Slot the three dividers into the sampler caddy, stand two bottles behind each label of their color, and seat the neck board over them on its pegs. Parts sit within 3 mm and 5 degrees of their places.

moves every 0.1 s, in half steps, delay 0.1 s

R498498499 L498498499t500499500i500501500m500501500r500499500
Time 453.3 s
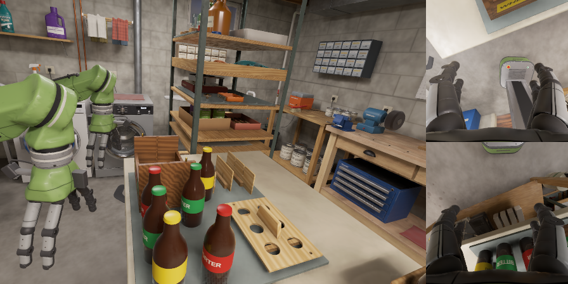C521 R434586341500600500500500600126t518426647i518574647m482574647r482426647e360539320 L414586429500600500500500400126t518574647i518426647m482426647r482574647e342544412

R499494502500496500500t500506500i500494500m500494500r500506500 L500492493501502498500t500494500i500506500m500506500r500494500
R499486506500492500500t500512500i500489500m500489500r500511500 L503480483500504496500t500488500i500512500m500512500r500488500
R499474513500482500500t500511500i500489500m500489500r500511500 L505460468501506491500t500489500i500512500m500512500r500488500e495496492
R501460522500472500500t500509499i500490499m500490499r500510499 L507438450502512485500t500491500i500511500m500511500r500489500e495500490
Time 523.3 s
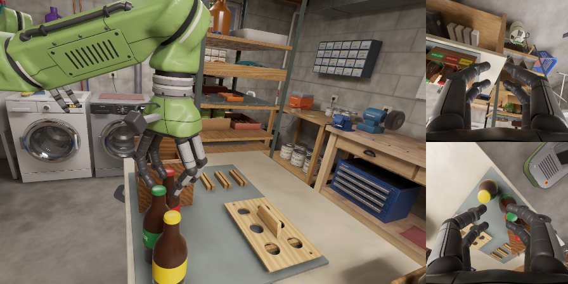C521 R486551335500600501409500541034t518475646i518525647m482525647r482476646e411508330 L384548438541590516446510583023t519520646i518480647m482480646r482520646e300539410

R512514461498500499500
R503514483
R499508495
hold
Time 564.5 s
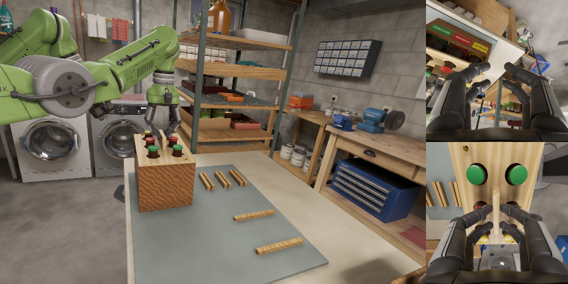C521 R466554414500600499408500461012t518485646i518513647m482512647r482485646e433516349 L416548427537590524429510570023t519520646i518480647m482480646r482520646e339539382

R517464487503500499500t500489500i500513500m500514500r500488500
R539472474504500498500t500485500i500516500m500518500r500484500
R563478461504500498500t500483500i500518500m500519500r500481500
R580480453504500498500t500482500i500519500m500519500r500481500
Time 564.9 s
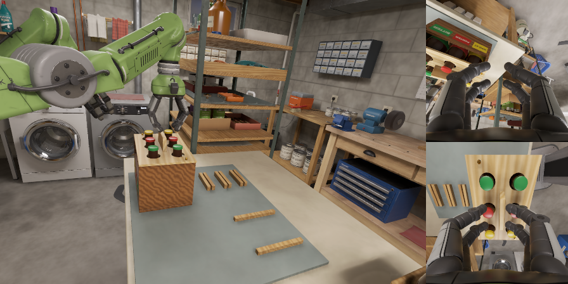C521 R472548410501600501408502461037t518473647i518526647m482526647r482472647e434513348 L415548427537590524429510570023t519520646i518480647m482480646r482520646e339539382

R587482450504500498500i500514500m500514500
R588484448501500498500i500509500r500493500
R584488450497500501500
R573490460495500501500
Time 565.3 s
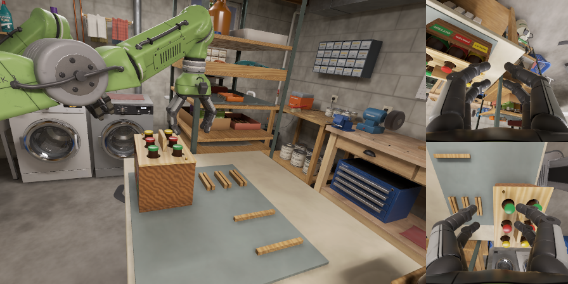C521 R491545400501600503408502461068t518458647i518542647m482542647r482457647e441510344 L416548426537590524429510570023t519520646i518480647m482480646r482520646e339539382

R559492468495500501500
R540494477
R523494486498500499500
R510496492
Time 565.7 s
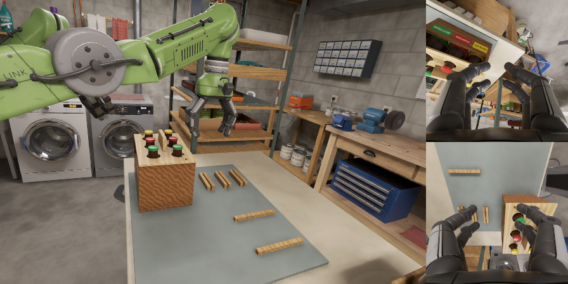C521 R503544394500600500408500461069t518457647i518542647m482542647r482457647e449506344 L416548427537590524429510570023t519520646i518480647m482480646r482520646e339539382

R500498496500500500500
hold
hold
hold
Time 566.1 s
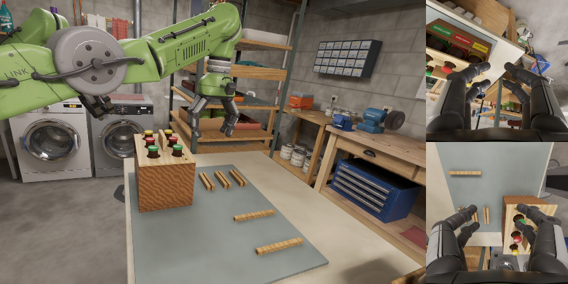C521 R503544393500600500408499461069t518457647i518543647m482542647r482457647e450505344 L415548426537590524429510570023t519520646i518480647m482480646r482520646e339539382

hold
hold
hold
hold
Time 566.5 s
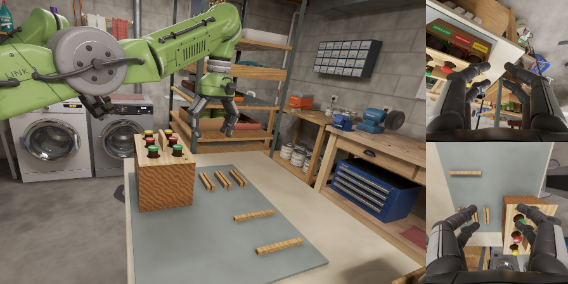C521 R503544393500600500408499461069t518457647i518543647m482542647r482457647e450505344 L416548427537590524429510570023t519520646i518480647m482480646r482520646e339539382

hold
R499498497
hold
hold
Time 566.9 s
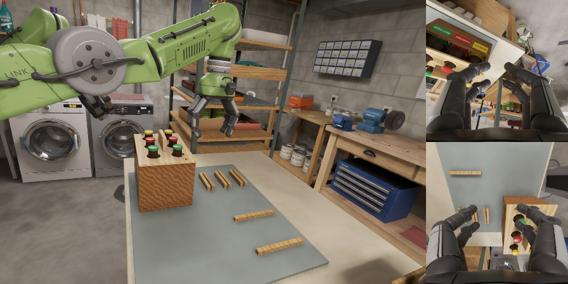C521 R503544393500600500408500461069t518457647i518543647m482542647r482457647e450505344 L415548426537590524429510570023t519520646i518480647m482480646r482520646e339539382

hold
hold
hold
hold
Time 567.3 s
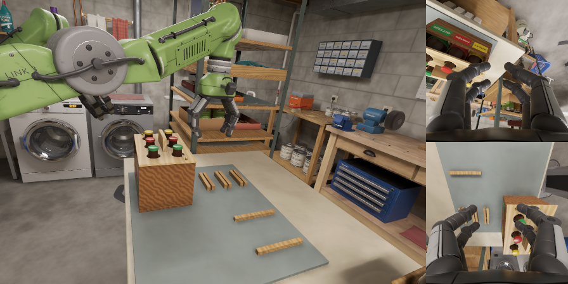C521 R503544393500600500408499461069t518457647i518543647m482542647r482457647e450505344 L415548426537590524429510570023t519520646i518480647m482480646r482520646e339539382

done
